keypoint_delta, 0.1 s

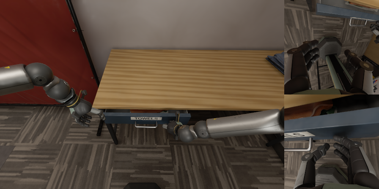R 171 740 385, -14 79 60, 99 14 4, 9, tips 0 -14 145, 23 13 147, 0 12 147, -23 12 147. L -235 558 321, 32 95 0, 95 -32 -2, 70, tips 0 45 145, 23 -43 147, 0 -43 147, -23 -43 147. Base. Head 0 49. Camera 1442, 0 75 66, 100 0 0

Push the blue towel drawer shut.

R500500514495497504504498504t500500500i500500500m500500500r500500500 L500500500504499500496501500t500500500i500500500m500500500r500500500 B500500500 E500501
